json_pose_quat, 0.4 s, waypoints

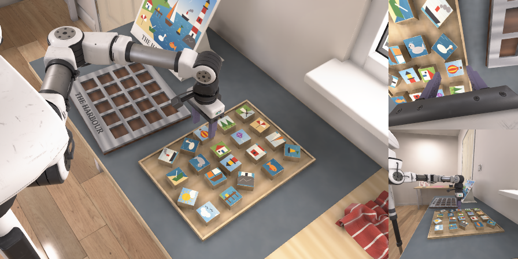R 693 -31 64, 0 -1 -100, 13 99 -1, 61. Base. Camera 100 -552 982, 47 44 -76, 71 -71 3
{"arm": {"position": [0.693, -0.031, 0.064], "rotation": [0.002, -0.066, -0.998, 0.007], "gripper": 0.061}, "base": [0.000, 0.000, 0.000]}

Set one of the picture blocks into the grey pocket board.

{"arm": {"position": [0.696, -0.029, 0.031], "rotation": [-0.002, -0.071, -0.997, 0.004]}}
